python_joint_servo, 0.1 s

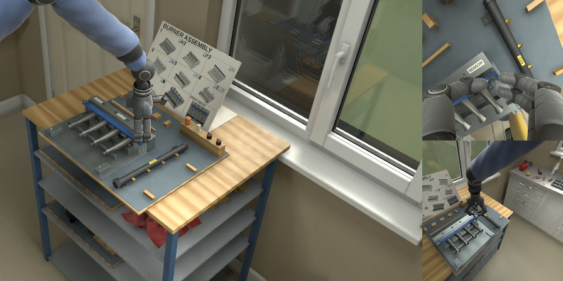R joints -1 135 -55 104 -28 32 -85, 343 -908 1001, -1 0 -100, -100 -8 1, 19, tips 0 -22 159, 15 20 160, -15 19 160. Torso joints 668. Base. Camera -1074 -880 2131, 77 -15 -62, -10 -99 12
arm.servo_j([-0.020, 2.352, -0.962, 1.815, -0.486, 0.566, -1.477])
arm.gripper.move(0.019)
arm.move_thumb(0.000, -0.022, 0.159)
arm.move_index(0.015, 0.020, 0.160)
arm.move_middle(-0.015, 0.019, 0.160)
torso.move(0.668)
base.move(0.000, 0.000, 0.000)

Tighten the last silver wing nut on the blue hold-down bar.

arm.servo_j([-0.086, 2.391, -0.990, 1.823, -0.368, 0.574, -1.889])
arm.move_thumb(0.000, -0.021, 0.159)
